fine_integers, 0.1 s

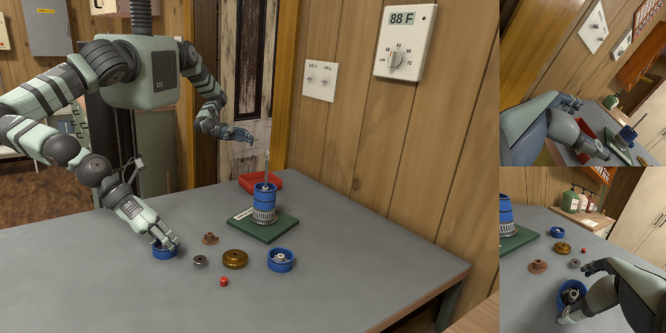R 384 -443 46, 26 42 -87, 86 -50 1, 76, tips 13 -5 105, 20 84 106, 5 84 105, -8 34 55. L 369 60 132, 40 -92 -3, -92 -40 -1, 80, tips 12 7 104, 18 -86 105, 3 -85 105, -10 -86 102. Base. Camera 752 -984 470, -29 88 -37, 95 32 4
38367,-44259,4561,-24413,-14093,-6587,7608,1280,-495,10467,1987,8377,10564,519,8368,10533,-829,3352,5510,36860,5955,13250,15278,-10082,14949,7979,1250,699,10432,1773,-8561,10542,339,-8519,10512,-1046,-8580,10209,0,0,0

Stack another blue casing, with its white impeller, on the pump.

38404,-44221,3066,-24417,-14091,-6592,5945,1279,460,10462,1992,7508,10563,519,7408,10533,-828,3352,5520,36872,5948,13246,15275,-10088,14955,7941,1254,700,10458,1765,-8500,10552,344,-8585,10508,-1040,-8557,10203,11,2,-1
